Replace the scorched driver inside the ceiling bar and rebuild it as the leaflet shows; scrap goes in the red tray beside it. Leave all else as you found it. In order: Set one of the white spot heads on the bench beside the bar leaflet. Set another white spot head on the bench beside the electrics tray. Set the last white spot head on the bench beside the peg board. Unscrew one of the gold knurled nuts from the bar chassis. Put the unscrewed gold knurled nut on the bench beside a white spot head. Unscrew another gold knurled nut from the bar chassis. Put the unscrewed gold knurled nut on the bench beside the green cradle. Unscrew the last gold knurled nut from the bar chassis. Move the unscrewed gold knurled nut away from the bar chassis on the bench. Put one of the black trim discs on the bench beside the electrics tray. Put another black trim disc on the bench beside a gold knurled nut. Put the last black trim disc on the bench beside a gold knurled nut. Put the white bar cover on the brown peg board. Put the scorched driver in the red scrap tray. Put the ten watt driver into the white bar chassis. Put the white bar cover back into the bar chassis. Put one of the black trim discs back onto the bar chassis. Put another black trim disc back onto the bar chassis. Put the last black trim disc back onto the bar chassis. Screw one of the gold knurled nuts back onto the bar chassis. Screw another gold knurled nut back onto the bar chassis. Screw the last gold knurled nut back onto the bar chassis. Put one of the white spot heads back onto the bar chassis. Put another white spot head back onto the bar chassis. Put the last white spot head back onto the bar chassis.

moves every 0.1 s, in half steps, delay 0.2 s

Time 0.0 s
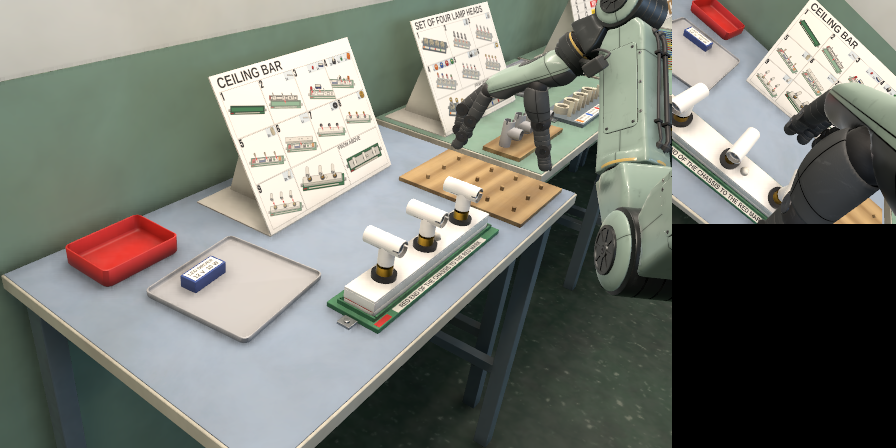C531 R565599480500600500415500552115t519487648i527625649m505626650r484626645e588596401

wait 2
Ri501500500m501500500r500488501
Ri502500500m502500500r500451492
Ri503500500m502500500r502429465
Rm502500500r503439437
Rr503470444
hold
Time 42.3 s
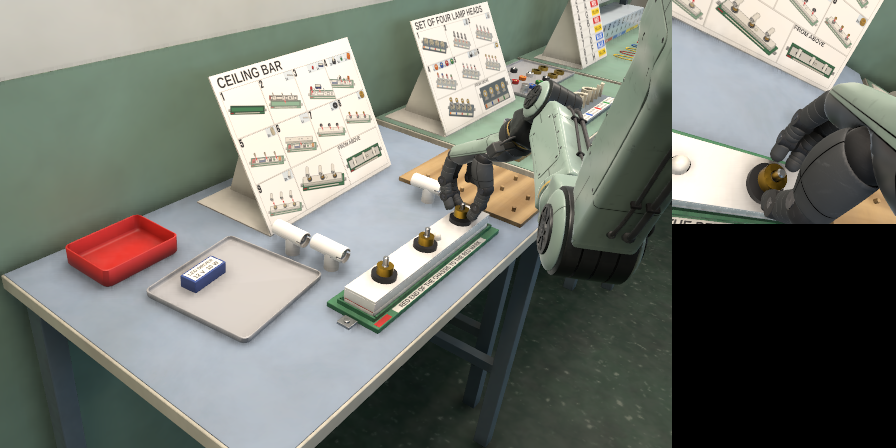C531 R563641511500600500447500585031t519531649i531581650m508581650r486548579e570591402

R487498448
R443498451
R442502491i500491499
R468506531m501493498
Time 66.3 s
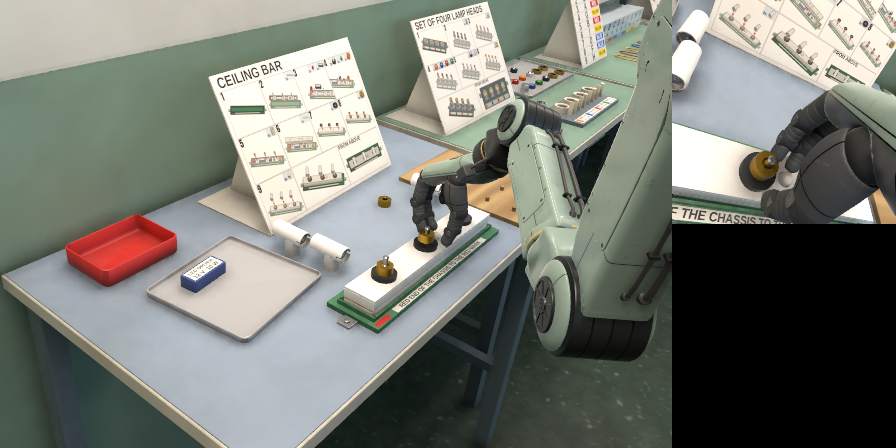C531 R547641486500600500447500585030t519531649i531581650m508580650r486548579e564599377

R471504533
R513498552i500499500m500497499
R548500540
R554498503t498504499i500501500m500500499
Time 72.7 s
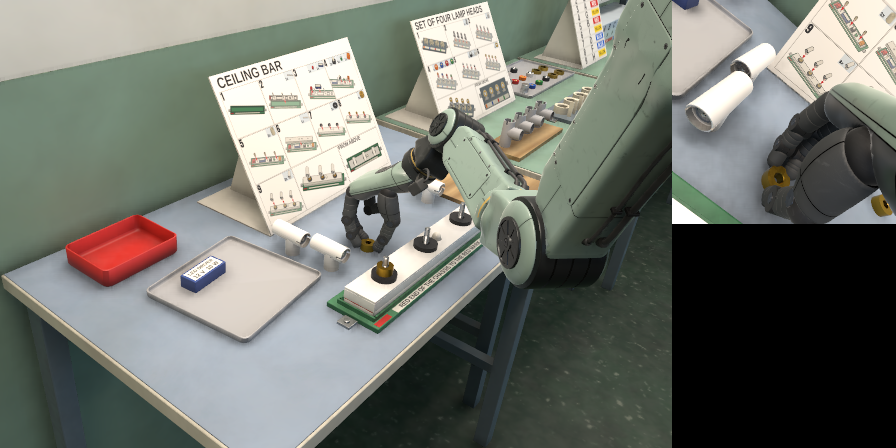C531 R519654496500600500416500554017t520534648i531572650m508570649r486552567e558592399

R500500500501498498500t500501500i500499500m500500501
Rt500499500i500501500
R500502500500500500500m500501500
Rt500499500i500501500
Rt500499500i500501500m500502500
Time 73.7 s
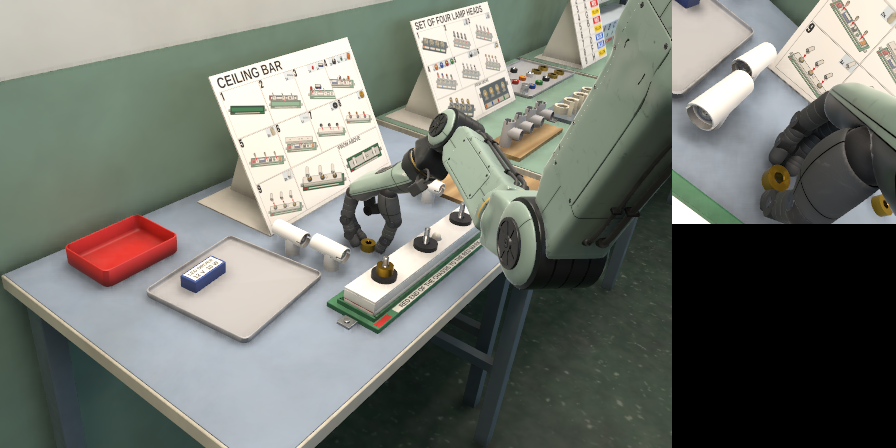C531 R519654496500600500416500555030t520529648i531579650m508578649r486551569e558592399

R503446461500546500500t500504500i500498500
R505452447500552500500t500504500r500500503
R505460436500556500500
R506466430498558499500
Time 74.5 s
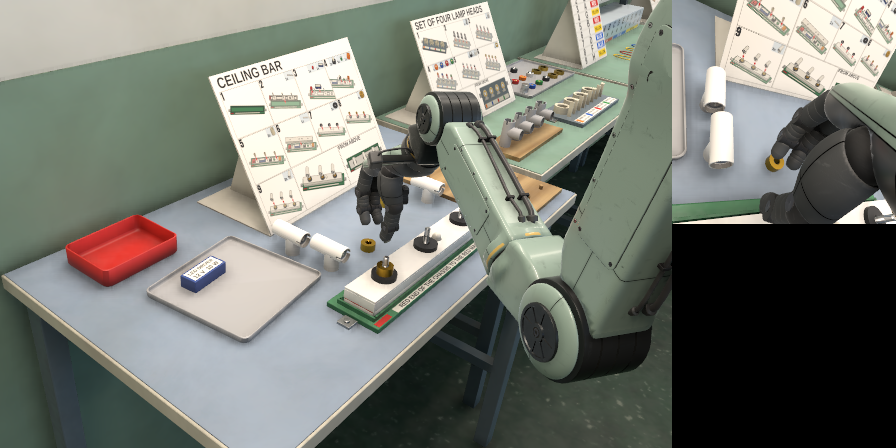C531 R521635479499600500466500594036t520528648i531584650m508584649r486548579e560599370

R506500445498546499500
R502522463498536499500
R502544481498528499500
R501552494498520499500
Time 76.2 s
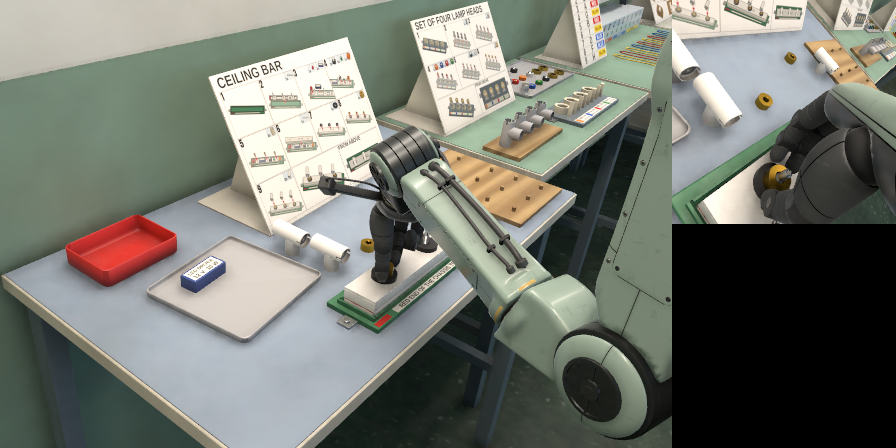C531 R523642460500600500525500597027t520532648i531579650m508578649r486548579e565600358

Rt500504500i500496500m500496500
Rt499499500i500496500m500496500
Ri500496500m500501500
Rt500504499i499499499m500498499
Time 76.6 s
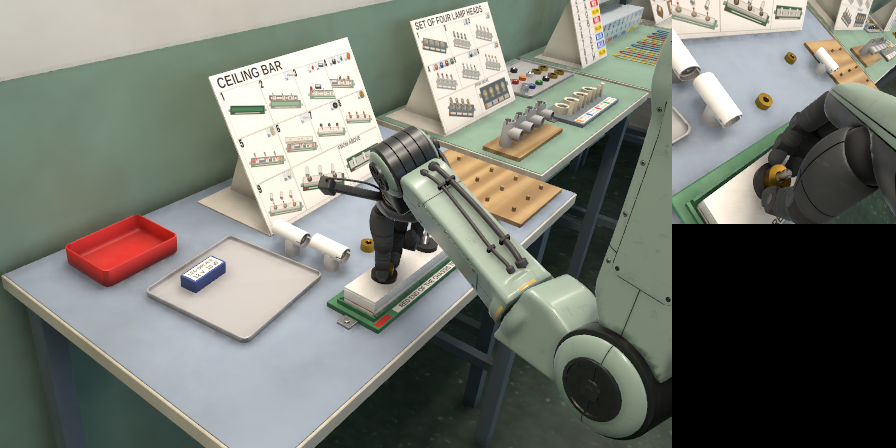C531 R523642460500600500525500597020t520534649i531574650m508574650r486548579e565600358

R500500500t502520494i498492497m500492496r500500498
Rt503530490i498487495m499486494r500500496
hold
R499498502500482500500m499488495r500500496
R499498502500458500500t502526491r500500497
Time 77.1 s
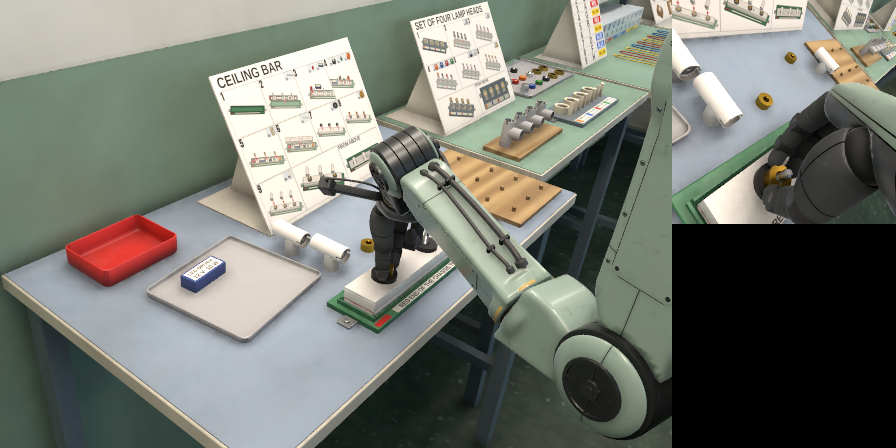C531 R523642459500600500525500597016t520536648i531572649m508572649r486548577e565600358

R502498501500446500500t502528490i497487495m500488495r500500497
R502498501502444501500t503532488i497485495m500486494r500501497
R502498501502444501500t503535486i497483494m499485493r500501497
R500498500500446500500t503537485i497482493m499484492r500501497
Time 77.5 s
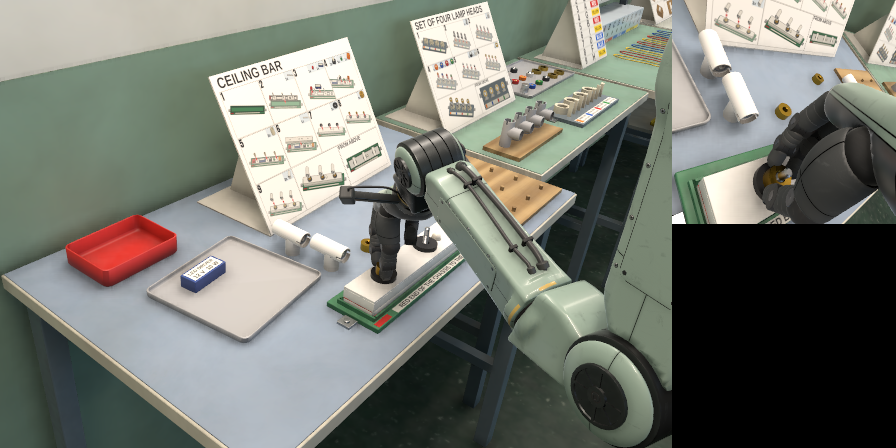C531 R523642460500600499494501600016t520537648i531572649m508572649r486548573e566600355

R500500500500446500500m499483492r500501497
R501498503499450502500
R501498503499472502500
Rr500502499
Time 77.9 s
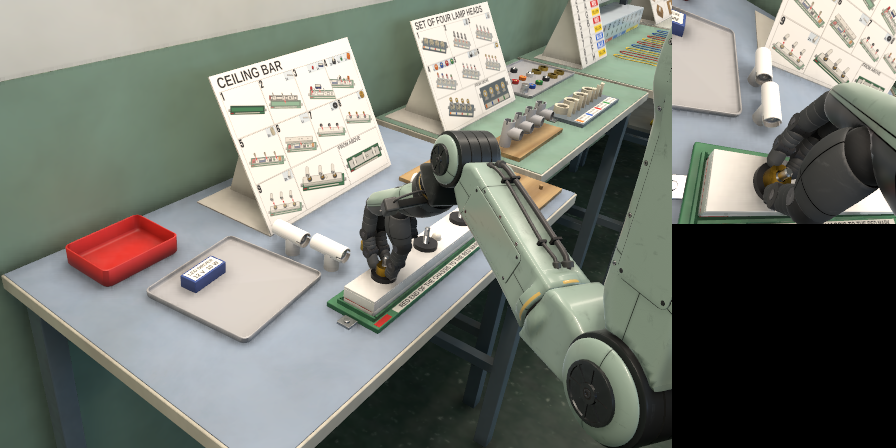C531 R523642460501600500454500589015t520538648i532572649m507572649r486550569e566600354

hold
R500498500500500500500
Rt502524492i497488496m500489495
R500500500t500507498i499496499m500497499r500499500
Rt500499500i500501500m500501500
hold
Ri500501500
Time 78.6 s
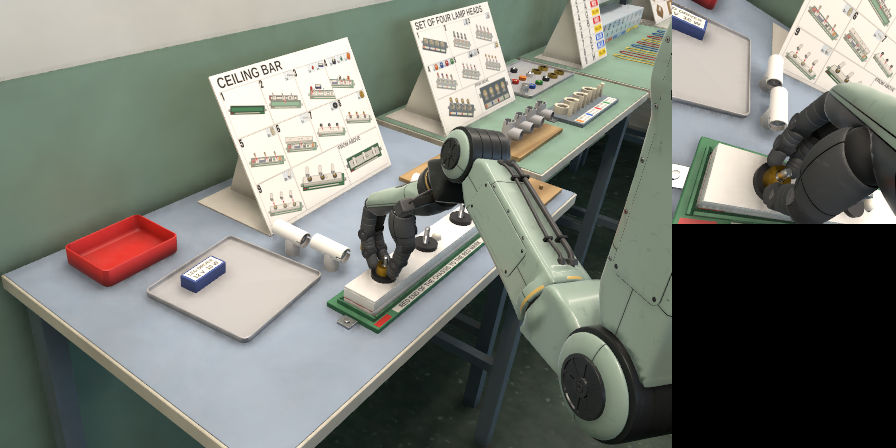C531 R523641460500600500447500585016t519537648i531572650m508572649r486552568e565600355

Rt500500499m500501500
R503500504t500497500i500503500m500503500
R509500519t500495500i500507500m500507500r500499504
R518500528t500495500i499508499r500498507
R529500500t500497500i499505500r500497508
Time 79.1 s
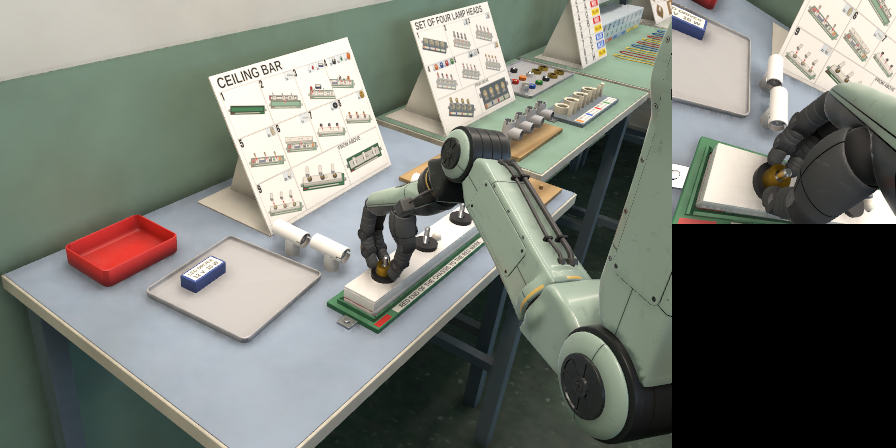C531 R523641460500600500447500585021t520534648i532575650m508575650r486551568e565600355

R523502464t500500501i499501500r500499507
R481500447t500501500r500500505
R443500456t500502500
R446502497i500491499r500500502
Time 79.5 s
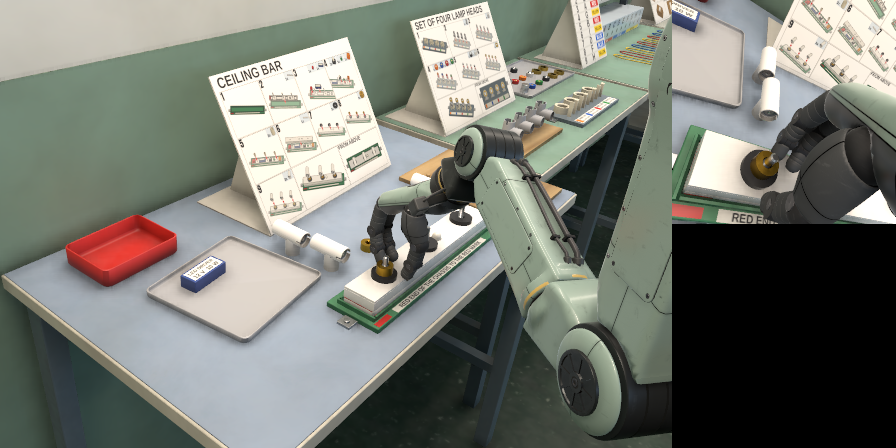C531 R528642460500600500447500585034t519529649i531584650m508581650r486548576e565600354

R475504535t500501500i500497500m501493499
R517500550
R549498536i500501500m501499500
R555498501
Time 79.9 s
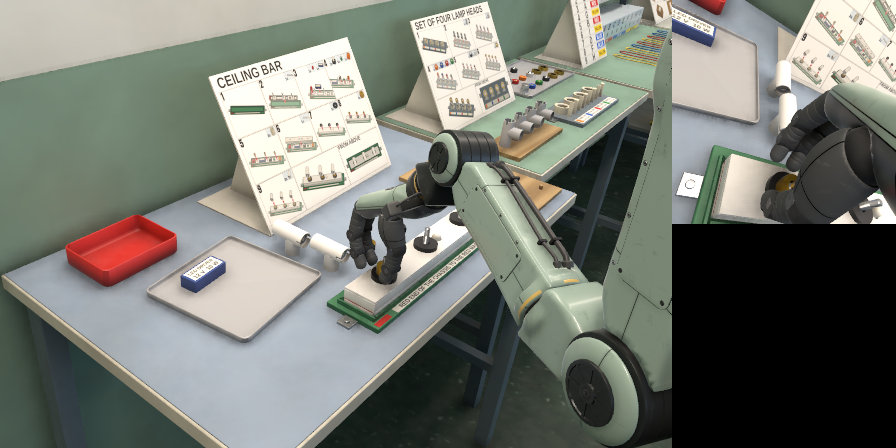C531 R519642457500600500447500585031t520531649i531580650m508582650r486549579e565600356

R531500466t496506499
R481502447t499502500
R441500455
R447502495t501499500i500492499
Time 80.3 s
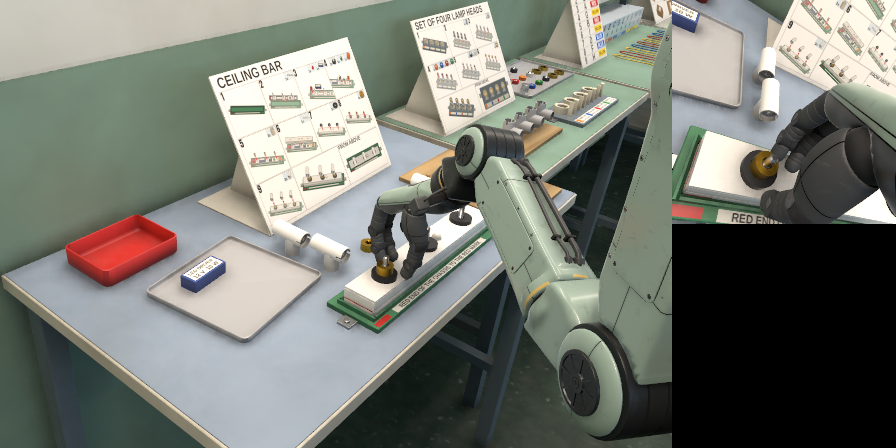C531 R528641460500600500447500585032t519531649i531584650m509580650r486548580e565600354

R475504535
R518500550i500499500m500497499
R549500536m499500500
R553498500t496504499i500501500
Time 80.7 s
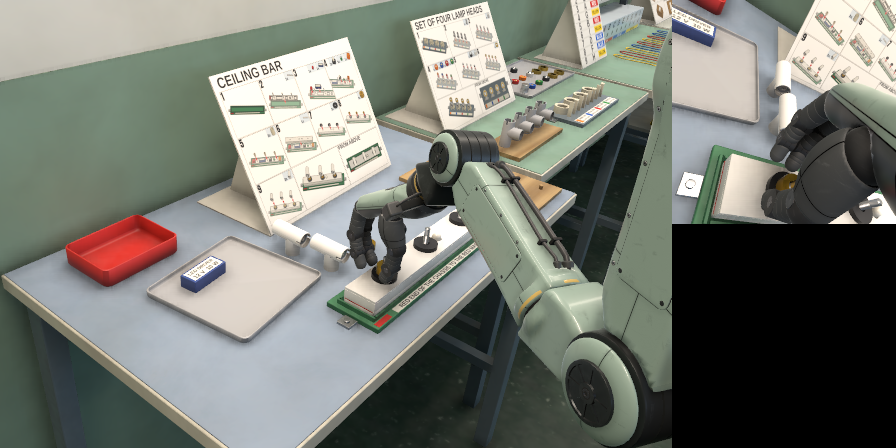C531 R519641459500600500447500585030t519532649i531580650m509581650r486548580e565600356

R531498466t497506499
R481500447t499502500
R441500455
R446502497t500499500i500491499
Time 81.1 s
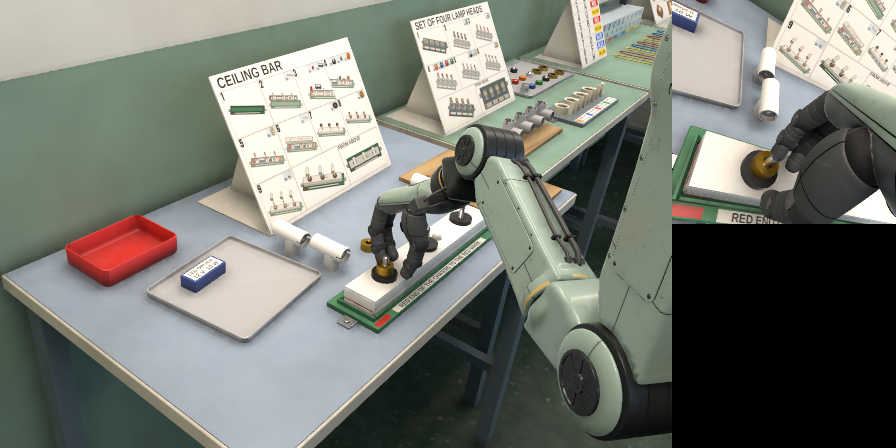C531 R528641460500600500447500585032t520531648i531584650m508581650r486548580e565600354

R475504535i500497499m501493498
R517500550i500499500
R549500536i500501500m501499500
R555498501
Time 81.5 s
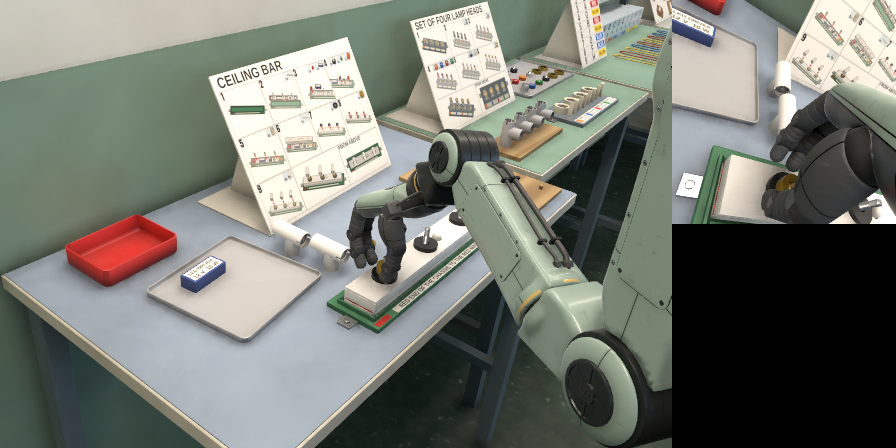C531 R519641459500600500447500585030t519532648i531580650m508581650r486548580e565600356

R531498466t497506499m500501500
R481500447t500502500
R443500456
R447502495i500492499
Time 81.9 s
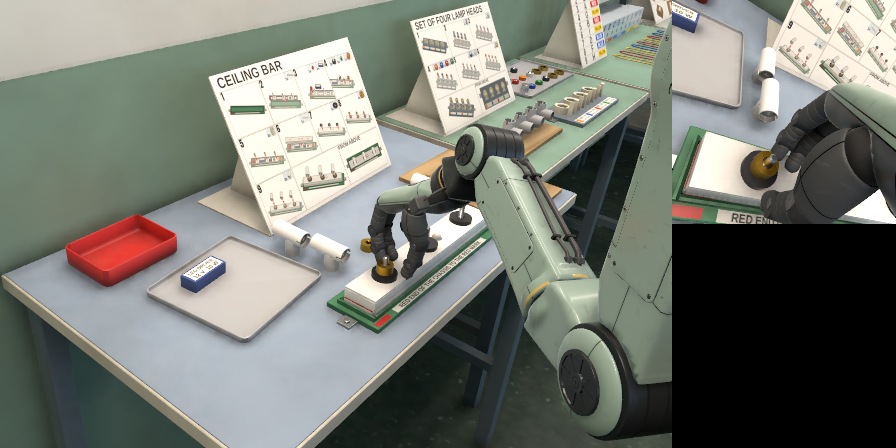C531 R528641460500600500447500585032t519531648i531584650m509580650r486548580e565600354

R475504535m501494499
R517500550i500499500m500497499
R549500536m500499500
R555498501i500501500
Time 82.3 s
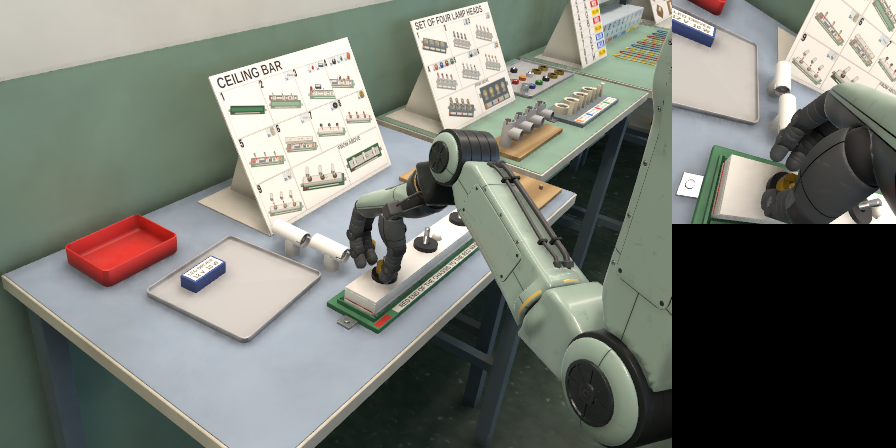C531 R519641459500600500447500585030t519532649i531580650m508582650r486548580e565600356

R531498466t496505499
R481500447t499501500
R441500455
R446502497i499491499
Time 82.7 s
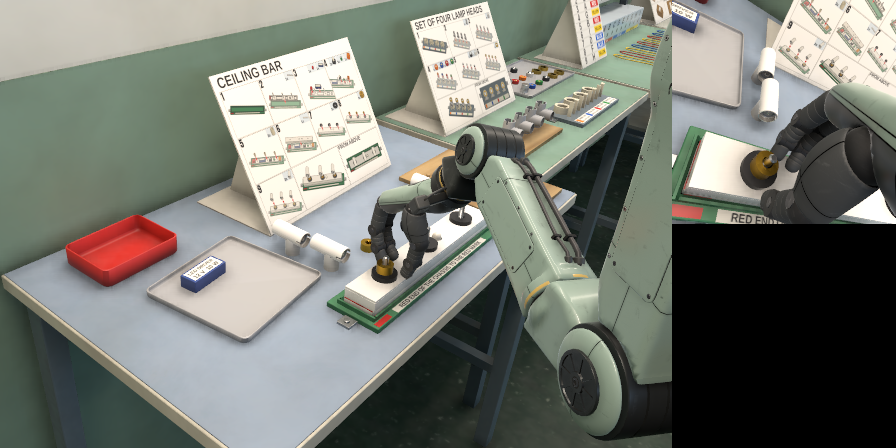C531 R528641460500600500447500585031t519532649i531584650m508581650r486548580e565600354

R475504535i499497499
R517500550i500499500m500497499
R549500536i500501500m500499500
R555498501
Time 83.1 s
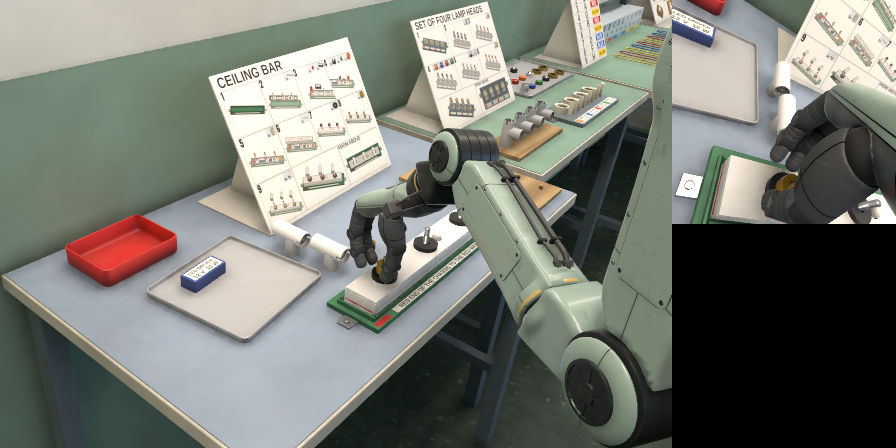C531 R519641459500600500447500585030t519532649i530580650m508581650r486548580e565600356

R531498466t497506499m500501500
R481500447t500501500
R441500455
R447502495i500492499
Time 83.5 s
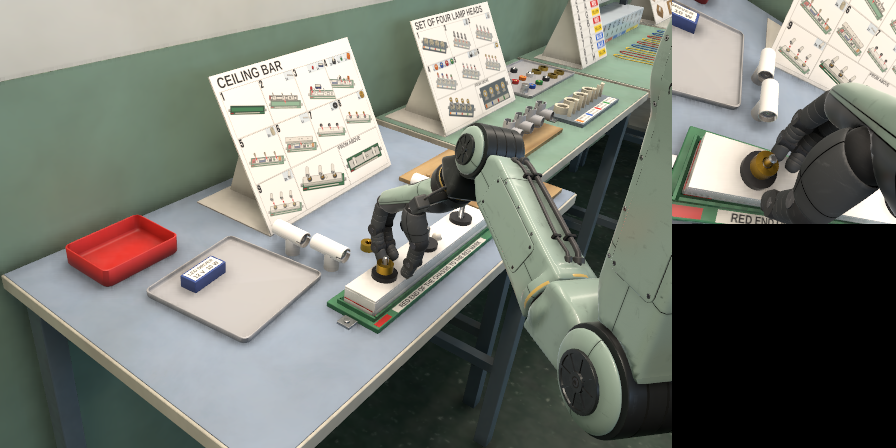C531 R528641460500600500447500585031t519531649i531583650m508580650r486548580e565600354

R473504529m501493499
R508500530i500499500
R531500510m500499500
R524496500i500501500
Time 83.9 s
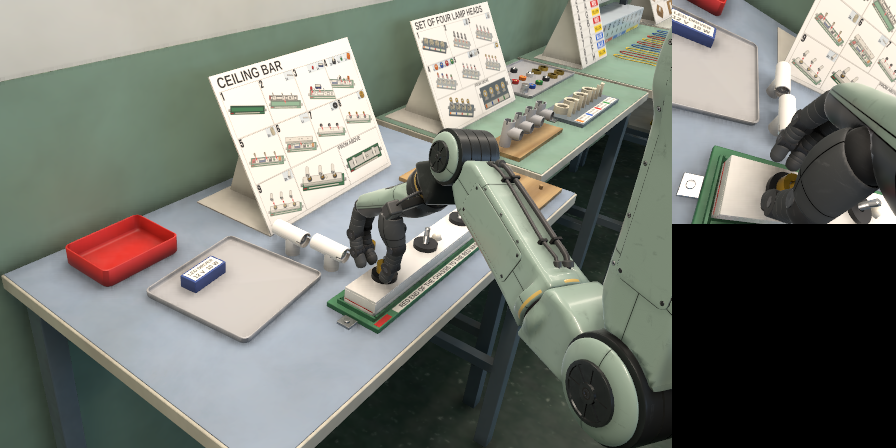C531 R519641457500600500447500585031t519531649i531581650m508582650r486548580e565600355

R508496497
hold
R497502501
hold
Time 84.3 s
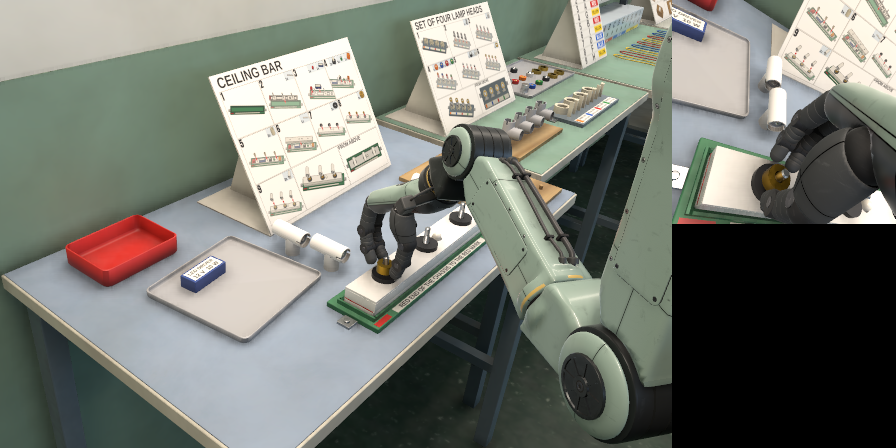C531 R523641460500600500447500585030t520531649i531581650m508580650r486548580e565600355

hold
R506500511
R515500529
R523500517
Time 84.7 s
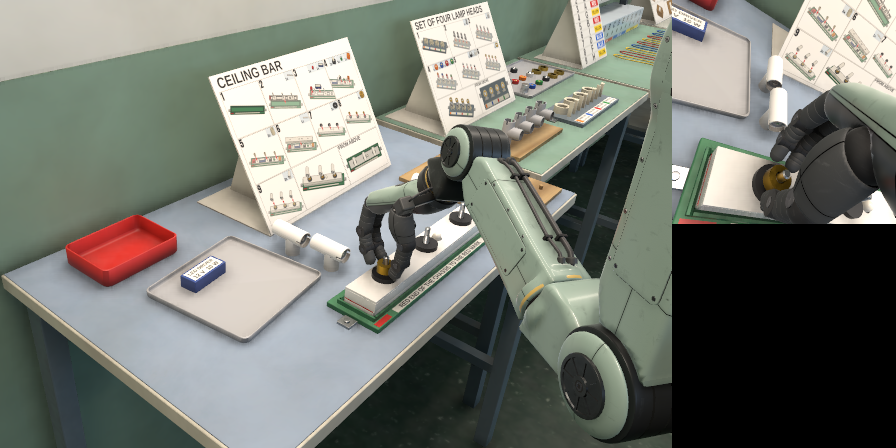C531 R523641460500600500447500585030t520531649i531581650m508580650r486548580e565600355

R531500481
R504500453
R457498445
R440502472i500494499
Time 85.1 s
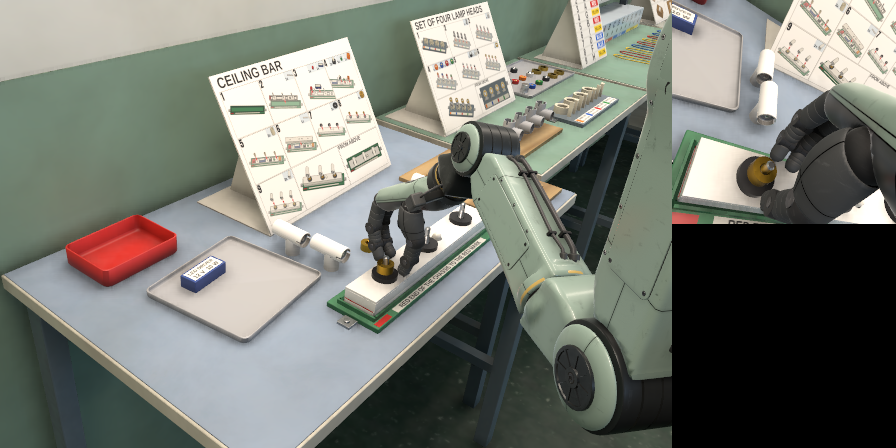C531 R527641463500600500447500585031t520531649i531581650m508580650r486548580e564600355

R457504517i500494499
R496502547i500499500m500494498
R536498550
R552498520m500499500
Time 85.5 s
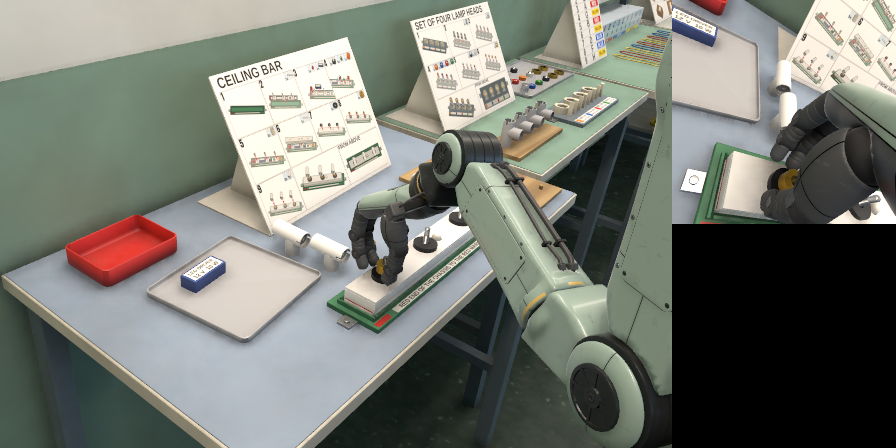C531 R519641457500600500447500585031t520531649i531581650m508582650r486548580e565600354

R549498481t495506498m500501500
R509500453t498503499
R454500448t500501500m500501500
R438502473i500493498
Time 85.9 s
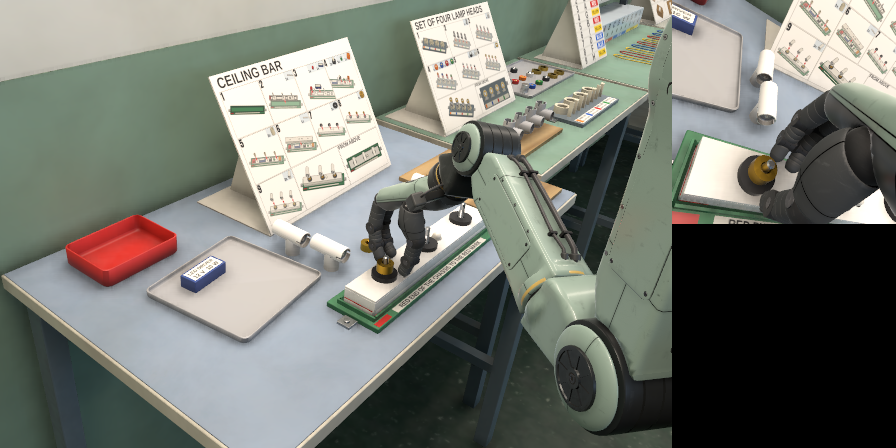C531 R528641461500600500447500585030t520531649i531581650m508580650r486548580e564600355

R457504517i500494499
R496502547i500499500m500494499
R536498550m500498500
R552498520
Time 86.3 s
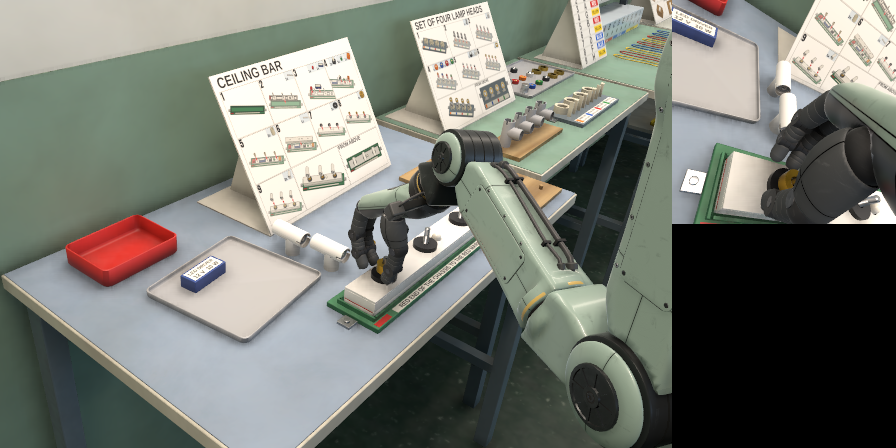C531 R519641457500600500447500585030t519532649i531580649m508582650r486548580e565600354

R548498483t494506498m500501500
R509500453t498503499
R456500447
R439502474
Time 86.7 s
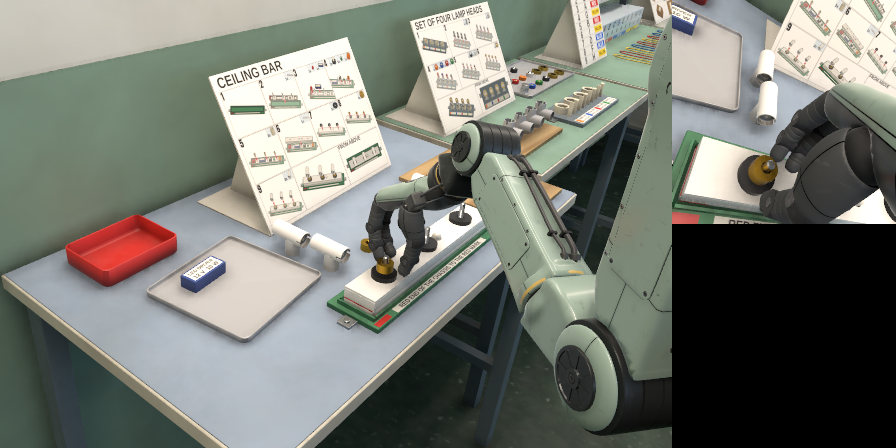C531 R528641461500600500447500585030t520531649i531581650m508580650r486548580e564600355

R455504516t501499500i500494499m501496499
R494502546i500499500m501494499
R537498548m500498500
R554498521t498501500
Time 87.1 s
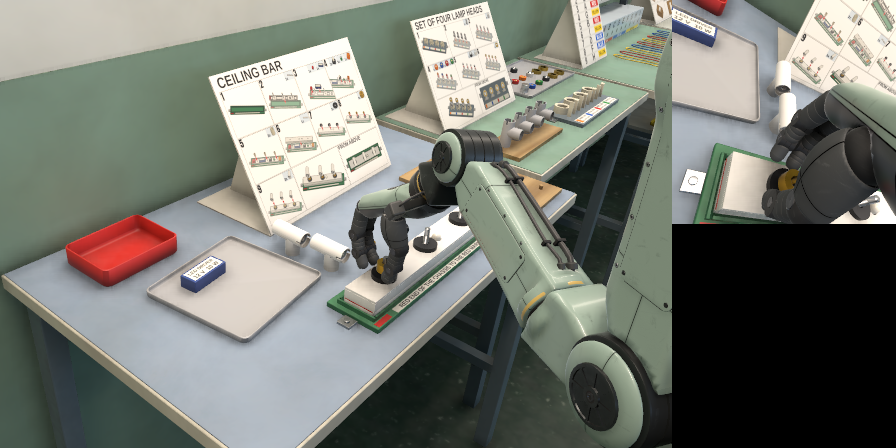C531 R520641456500600500447500585031t519532648i531581650m508583650r486548580e565600354

R548498483t494506499
R509500453t498503500
R456498447t500501500
R439502474m500501500
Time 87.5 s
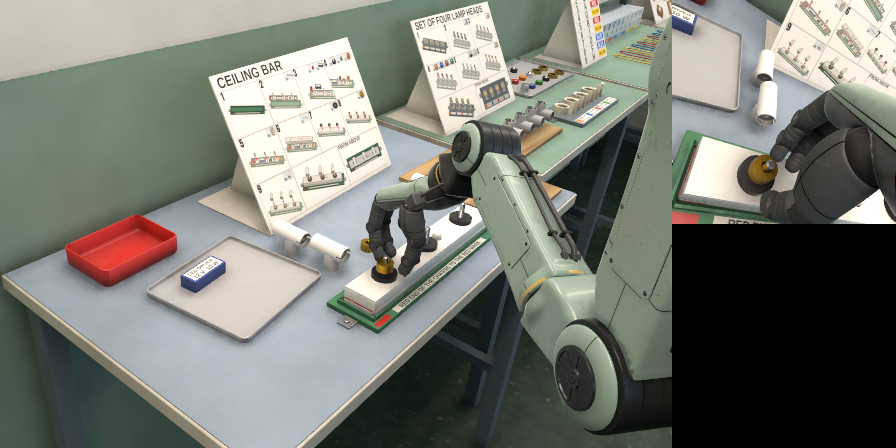C531 R528641461500600500447500585030t519531649i531581650m508580650r486548580e564600355

R457504517i499494498m501495498
R498502547i500499499m500494498
R536498550m500499500
R552498520t499501500i500501501
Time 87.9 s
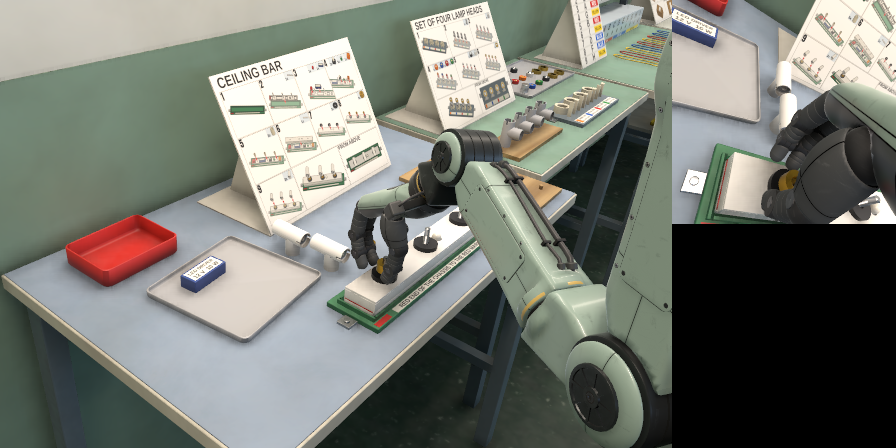C531 R519641457500600500447500585030t519532649i531580650m508582650r486548580e565600354

R546498482t498506499
R507500452
R455500446
R441502475
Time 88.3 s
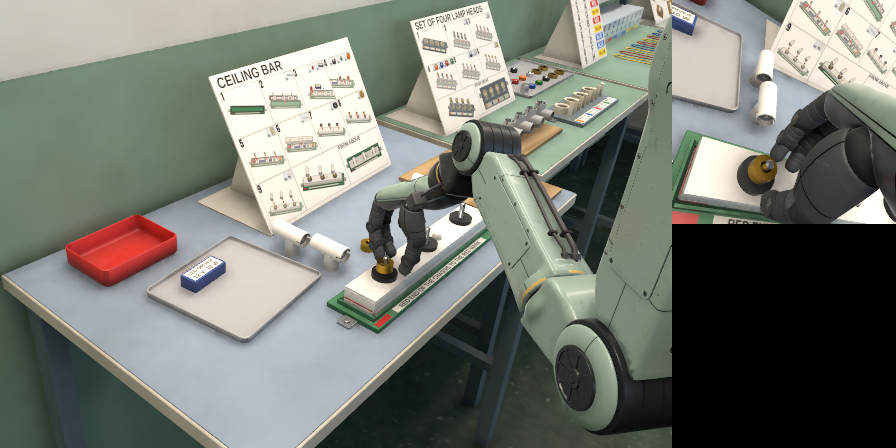C531 R527640463500600500447500585031t519531649i531581650m508581650r486548580e564600355

R458504520i500495499
R496502547i500499499m500494498
R537500548m500499499
R554498521t499501500i500501500
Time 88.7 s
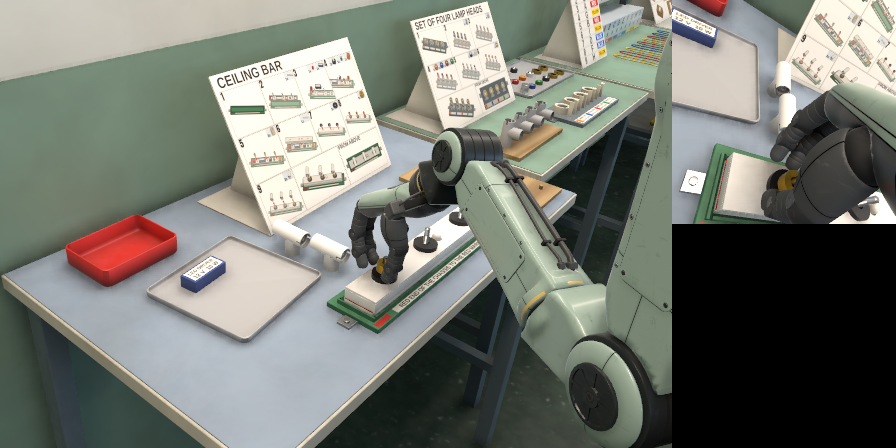C531 R519640457500600500447500585030t519532648i531581650m508582650r486548580e565600354

R546498482t497506499
R507500452m500500501
R456500447
R441502475i500494499
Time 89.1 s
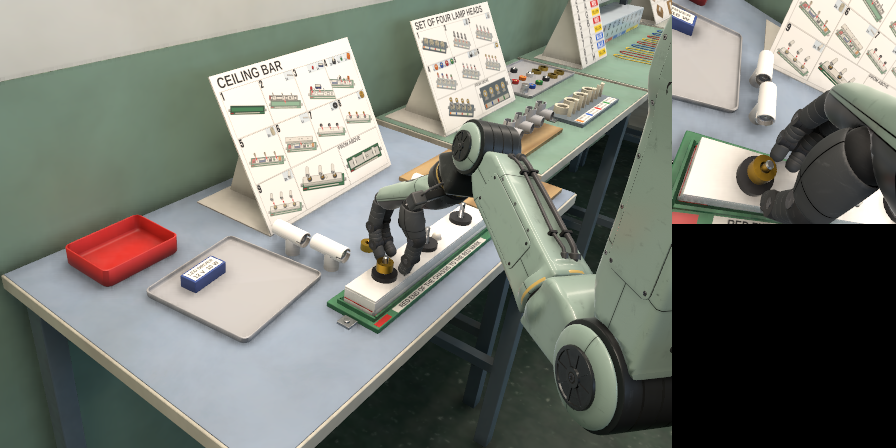C531 R527640463500600500447500585031t520531649i531581650m508581649r486548580e564600355

R458504520i500495499
R492502536i500499500m500494498
R522498519m500499499
R528496502
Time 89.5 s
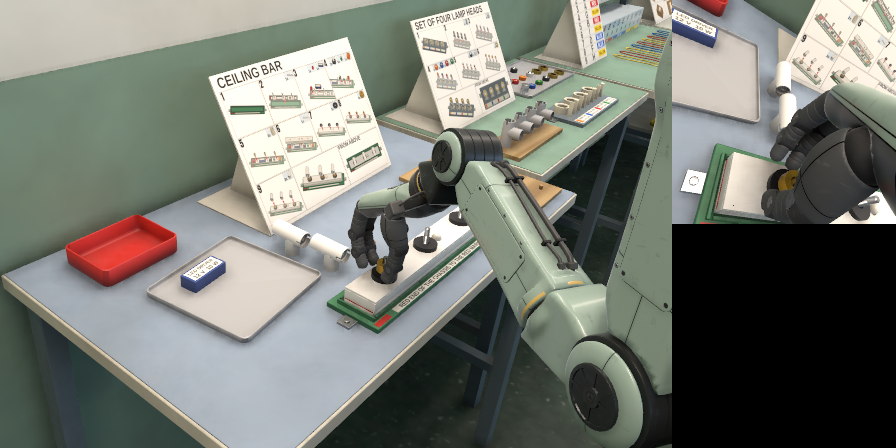C531 R519640457500600500447500585030t519532648i531581650m508582650r486548580e565600354

R514496498t499501500
R503500499
hold
hold
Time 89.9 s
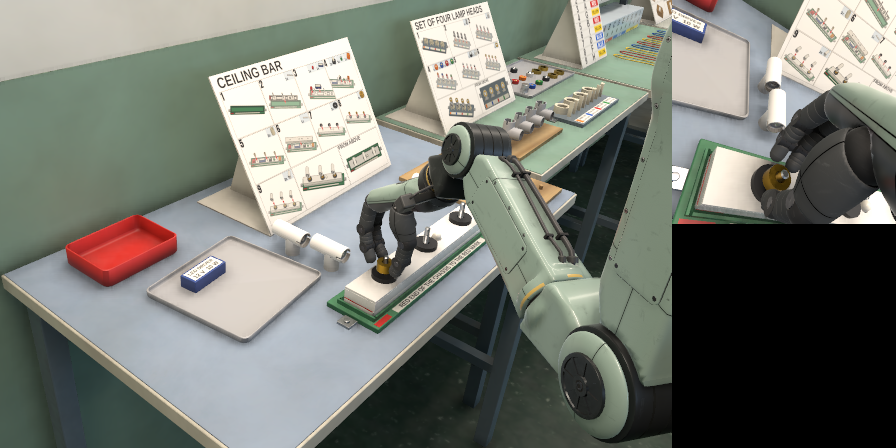C531 R523640460500600500447500585030t519532648i531581650m508580650r486548580e565600355

hold
Rt500502500i500498500m500499500
Rt500505500i500495500m500496500
Ri500495500
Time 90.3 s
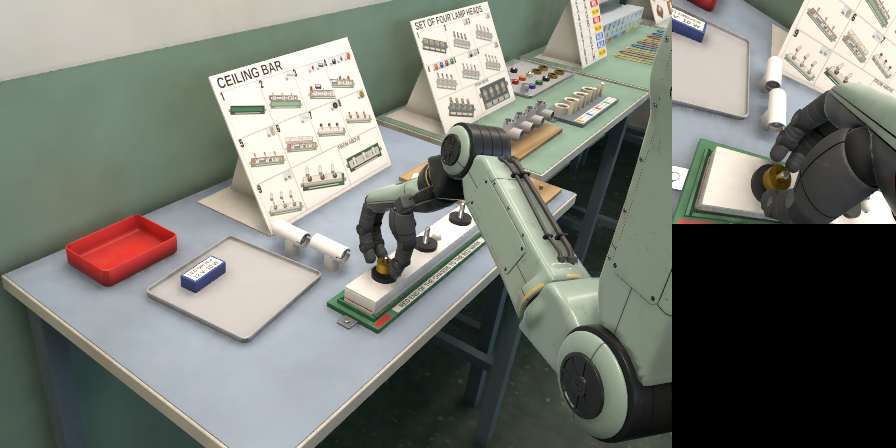C531 R523640460500600500447500585030t519532649i531581650m508580650r486548580e565600355

Rt500504500i500495500m500496500
Rt500499500i500495500m500496500
Ri500495500m500496500
Rt500501500i500499500m500501500
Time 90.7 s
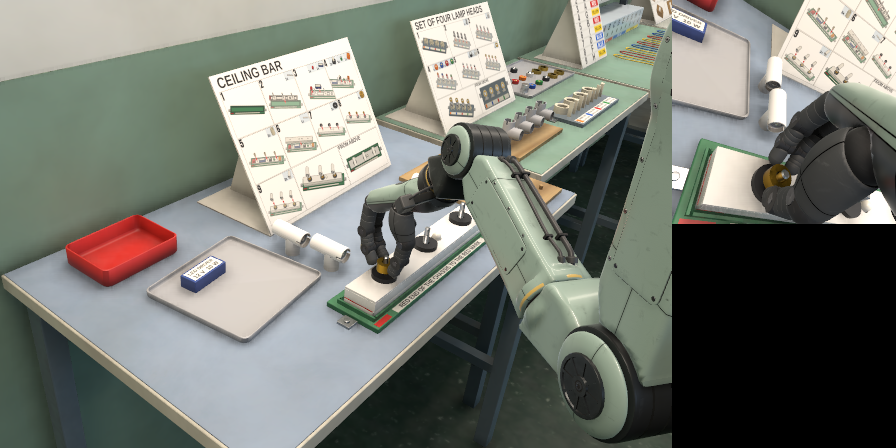C531 R523640460500600500447500585022t519535649i531576650m508577650r486548580e565600355

Rt501508498i499499499m500500499r500500499
Rt501513497i499497498m500498498r500500496
Rt502515496i499494498m500494498
R500498500t501511498m500495499r500500496
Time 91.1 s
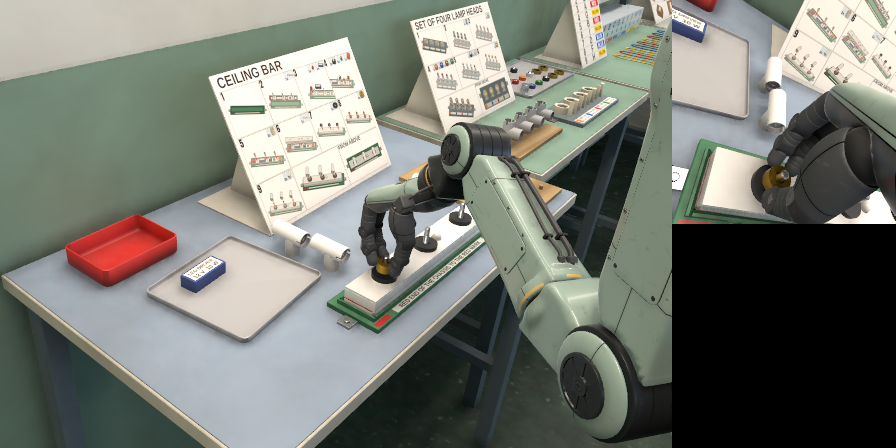C531 R523640460500600500447500585021t519534649i531574650m508576650r486548579e565600355

R500492500r500500497
R500490500r500500497
R500492500t502511497r500501497
Rm500495498r500501497
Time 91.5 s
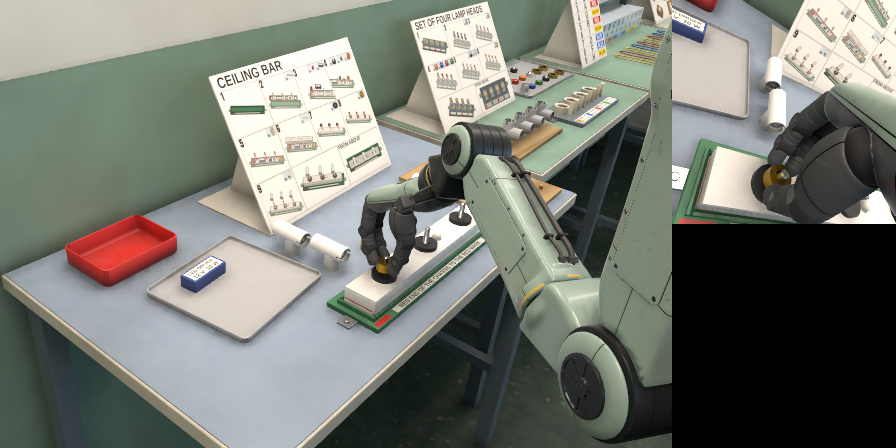C531 R523640460500600500447500585018t519537649i531574650m508575650r487549575e565600355

Rr500501497
Rr500501497
R500494500t502511497r500501497
R500474500t502512497r500501498
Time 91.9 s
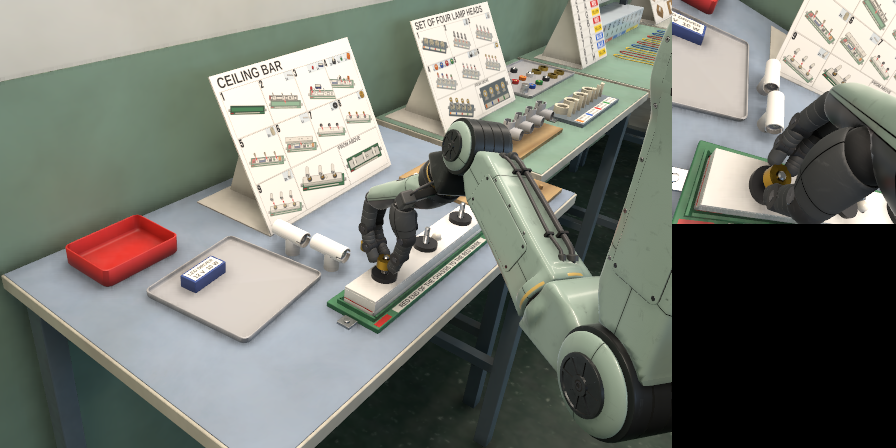C531 R523639460500600500447500585018t519537649i531574650m508575650r486550571e565600355

R498454499
R490456493
R479472484
R459494465
